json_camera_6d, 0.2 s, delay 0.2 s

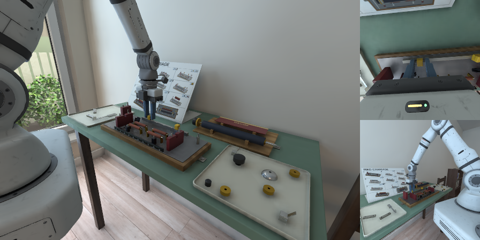R -130 -19 714, -4 93 37, 80 25 -54, 26. Base. Camera 307, 4 -93 -37
{"arm": {"position": [-0.130, -0.019, 0.714], "rotation": [0.595, -0.272, 0.756, 0.803, 0.248, -0.543], "gripper": 0.026}, "base": [0.000, 0.000, 0.000]}

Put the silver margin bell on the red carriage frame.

{"arm": {"position": [-0.121, -0.037, 0.700], "rotation": [0.621, -0.263, 0.738, 0.783, 0.256, -0.567], "gripper": 0.026}, "base": [0.000, 0.000, 0.000]}
